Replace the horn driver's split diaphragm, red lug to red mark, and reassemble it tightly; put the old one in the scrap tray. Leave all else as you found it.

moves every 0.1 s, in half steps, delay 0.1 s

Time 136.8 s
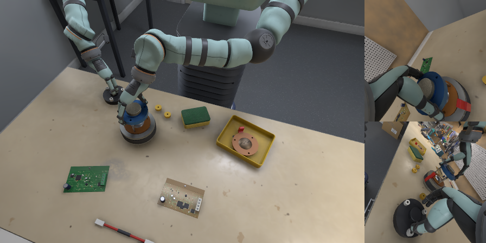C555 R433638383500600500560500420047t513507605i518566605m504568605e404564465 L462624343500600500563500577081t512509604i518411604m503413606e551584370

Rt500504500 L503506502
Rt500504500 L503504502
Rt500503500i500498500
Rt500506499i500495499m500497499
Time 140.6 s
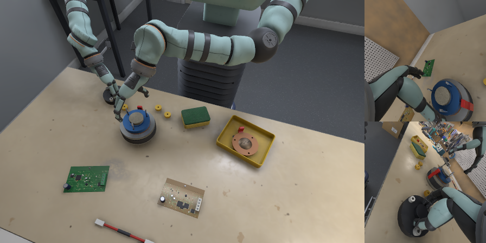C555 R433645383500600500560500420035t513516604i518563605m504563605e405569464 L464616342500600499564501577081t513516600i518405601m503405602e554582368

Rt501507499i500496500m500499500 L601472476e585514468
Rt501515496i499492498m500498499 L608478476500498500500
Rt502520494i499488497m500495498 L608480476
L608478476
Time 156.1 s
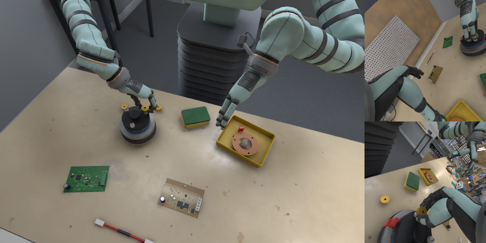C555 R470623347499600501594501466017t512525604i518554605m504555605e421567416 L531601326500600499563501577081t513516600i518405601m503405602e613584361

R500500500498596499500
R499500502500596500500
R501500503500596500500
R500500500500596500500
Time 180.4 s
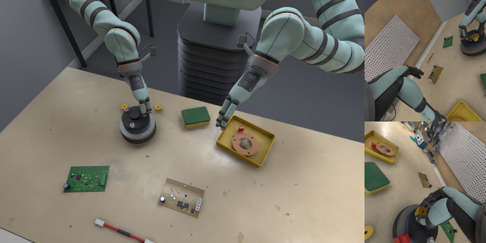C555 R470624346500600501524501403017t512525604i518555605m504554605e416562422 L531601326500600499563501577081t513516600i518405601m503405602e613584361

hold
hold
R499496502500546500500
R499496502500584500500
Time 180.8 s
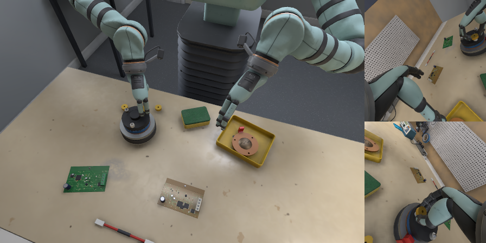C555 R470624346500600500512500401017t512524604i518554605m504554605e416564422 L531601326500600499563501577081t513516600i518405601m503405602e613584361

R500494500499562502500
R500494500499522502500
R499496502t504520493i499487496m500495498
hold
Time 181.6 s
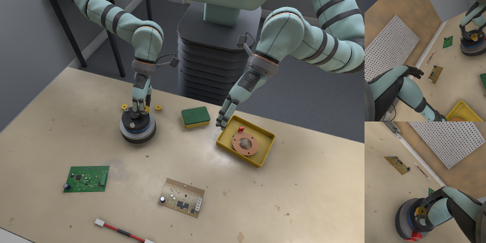C555 R470624346501600500457501410017t513524604i518554605m504554605e423569415 L531601326500600499563501577081t513516600i518405601m503405602e613584361

R502496501499522502500
hold
R498496503
R499496502500508500500
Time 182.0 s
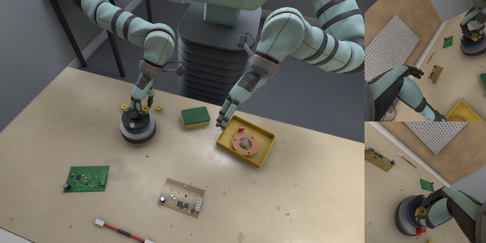C555 R470624346500600500435500424017t512524604i518554605m504554605e427570411 L531601326500600499563501577081t513516600i518405601m503405602e613584361

R499496502500546500500e527494470
R499496502500580500500
R499496502499560502500
R499494502499522502500
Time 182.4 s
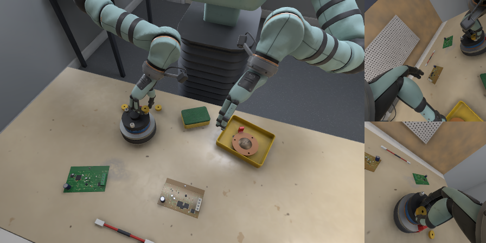C555 R470624346500600500414500448017t512524604i518554605m504554605e433569405 L531601326500600499563501577081t513516600i518405601m503405602e613584361

hold
R498496503t506520493
Rt505515496i499490497m500496499
R498496503500496500500t501505499i499497499m500499500
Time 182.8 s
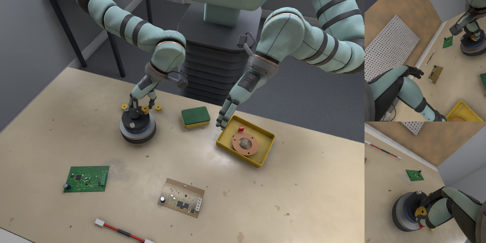C555 R470624346500600500410499457017t512524604i519554605m504554605e435569403 L531601326500600499563501577081t513516600i518405601m503405602e613584361

R499496502500490500500t499500500i500501500m500501500
R501496503500474500500t499499500i500501500m500502500
R499496504501454498500t500499500i500502500m500502500
R499498504501428498500t500498500i500502500m500503500
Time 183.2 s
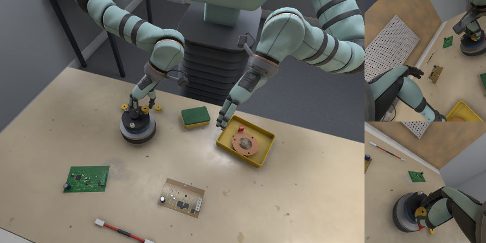C555 R470624346499600500415499448021t512522605i518556606m503556605e433570405 L531601326500600499563501577081t513516600i518405601m503405602e613584361

R501498503500406500500t500496500i500505500m500504500
R501496503498394499500t500496500e441482559
R501496503498390499500t501497500i499503500
R499498504500390500500m500501500
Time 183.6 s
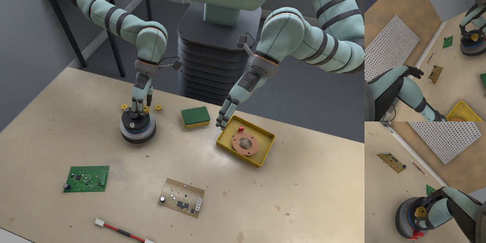C555 R470624346500600501464500407028t512519604i519560606m503559605e422569416 L531601326500600499563501577081t513516600i518405601m503405602e613584361

R499498504501392498500
R501496503499398497500
R500496500499404497500
R498496499501404498500
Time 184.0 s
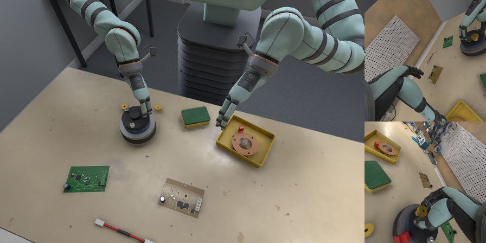C555 R470624347499600501543501410030t512518604i518561606m503560605e415562423 L530601326500600499563501577081t513516600i518405601m503405602e613584361

R498494499501402498500
R502494501499396497500
R503496502499394497500
R503496502499420497500
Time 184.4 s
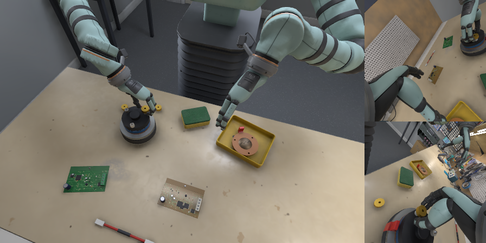C555 R469624346499600500593501463030t512518604i518561606m503560605e419564418 L530601326500600499563501577081t513516600i518405601m503405602e613584361

R503494502500462500500
hold
hold
Rt500501500i500499500
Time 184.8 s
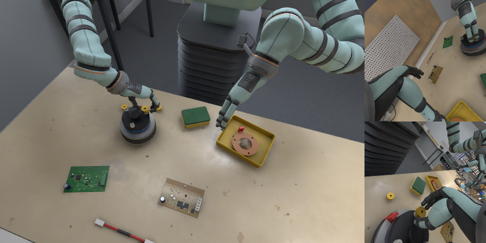C555 R470624346500600500600500499030t512518604i518561606m503560605e424566412 L531601326500600499563501577081t513516600i518405601m503405602e613584361

Rt500505500i500494500m500495500
hold
Rt500505500i500494500m500495500
Rt500505500i500499500m500495500
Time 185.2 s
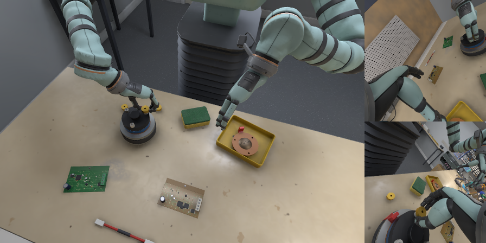C555 R470624346500600500600500499023t513521604i518557606m503557605e424566412 L531601326500600499563501577081t513516600i518405601m503405602e613584361

Rt500501500i500498499m501500500
Rt501508498i500493498m500498499
Rt502515495i500488496m500496498
Rt501514496i500489497
R501498503500512500500t501514496i499489497m500495498
R501498503500532500500
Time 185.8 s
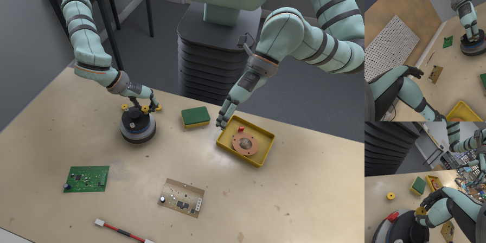C555 R470624346500600500600500499018t513524604i519555605m503555605e424566412 L531601326500600499563501577081t513516600i518405601m503405602e613584361

R501496503498530499500t502514496i499489497
R502496501498514499500t504516495i499488496m500494498
R500498500500504500500t504517494
Rt504518494i499488496
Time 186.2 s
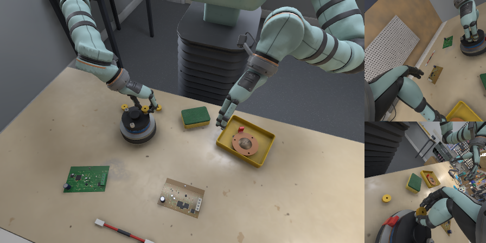C555 R470624347500600500598500482018t511524604i519554605m503555605e422566415 L531601326500600499563501577081t513516600i518405601m503405602e613584361

R500496500t503519494i498487496m501493498
R500496500500530500500
R500498500501574503500
R500498500500572500500e475474526
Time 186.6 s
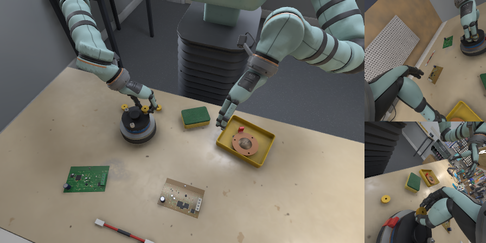C555 R470624347500600500596500473017t513524604i518554605m504555605e420565416 L531601326500600499563501577081t513516600i518405601m503405602e613584361

R500496500498536499500
hold
hold
Rt506518494i500488496
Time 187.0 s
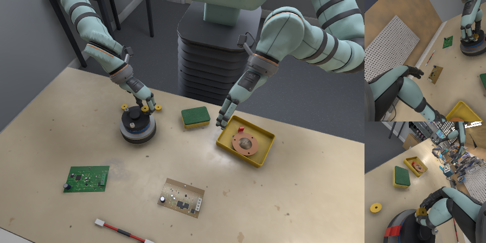C555 R470624347500600500582501443017t511524604i517553605m504555605e417561420 L531601326500600499563501577081t513516600i518405601m503405602e613584361

Rt503509498i500494499m500496499
Rt499500500i499500500m500501500
Rt499499500i499501500
Rt500498500i499502500m500502500
Rt500498500i500502500m500502500
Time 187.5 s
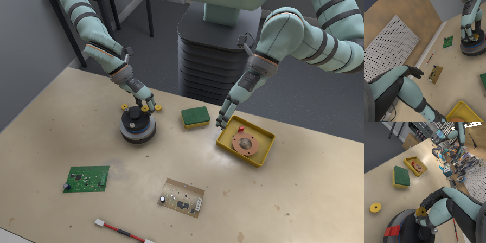C555 R470624347500600500582501443020t510522604i518555606m504556606e417561420 L531601326500600499563501577081t513516600i518405601m503405602e613584361

Rt500497500i500503500m500504500
Rt501493500i500509499m500507500
hold
Rt502496500i500505500
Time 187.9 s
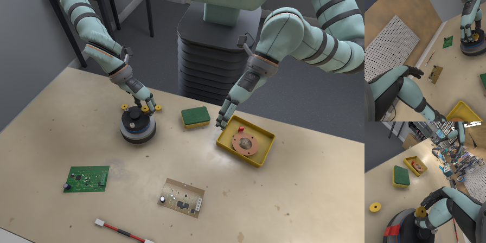C555 R470624346499600500582501443030t511518604i518561606m504561606e417561420 L530601326500600499563501577081t513516600i518405601m503405602e613584361

Ri500501500
hold
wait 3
R501486503
R501470503500502500500
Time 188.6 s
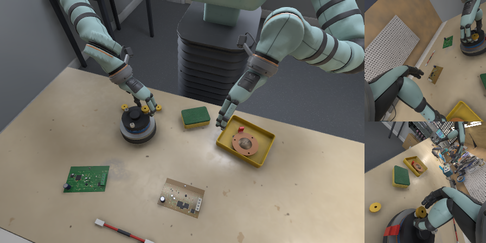C555 R470624346499600500582501443036t512515604i518564605m504564606e417561420 L530601326500600499563501577081t513516600i518405601m503405602e613584361

R506464519500514500500
R515468546500528500500
R522482571500538500500
R529500585500542500500
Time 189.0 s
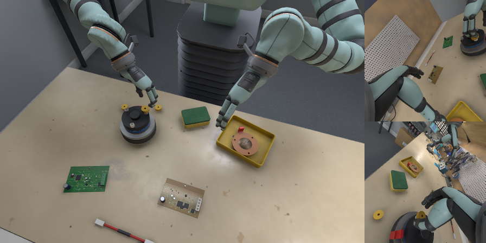C555 R472617353499600500573501431036t512515604i518564605m504564606e414556424 L531601326500600499563501577081t513516600i518405601m503405602e613584361

R528528577501546498500
R518560551501550498500
R511578527498548499500
R503584509498542499500
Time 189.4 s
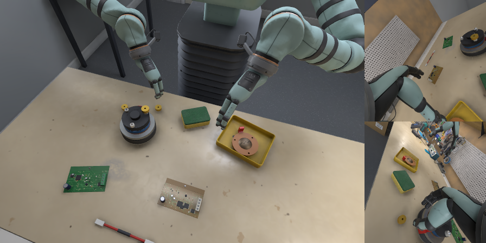C555 R477627367500600501545501411036t512515604i518564605m504564606e410559431 L531601326500600499563501577081t513516600i518405601m503405602e613584361

R501570503500532500500
R502548501500522500500
R502524501499514502500
R500508500
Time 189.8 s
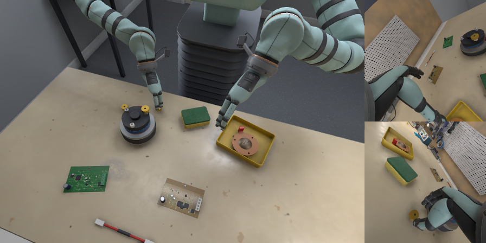C555 R477640367501600500524500403036t512515604i518564605m504564606e414575433 L530601326500600499563501577081t513516600i518405601m503405602e613584361

hold
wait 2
R501496503
hold
R502506501
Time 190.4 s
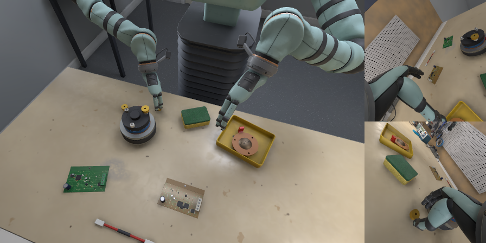C555 R477641367500600500523500403036t512515604i518564605m504564606e414576433 L530601326500600499563501577081t513516600i518405601m503405602e613584361

R502522501
R502530501
R500528500
R502516501
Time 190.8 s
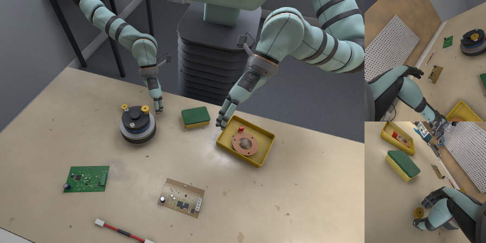C555 R477646367500600500523500403036t512515604i518564605m504564606e416579433 L531601326500600499563501577081t513516600i518405601m503405602e613584361

R501506503
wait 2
Rt500501500i500499500m500499500
Rt500507500i500494500m500493500
Rt500511500i500489500m500488500
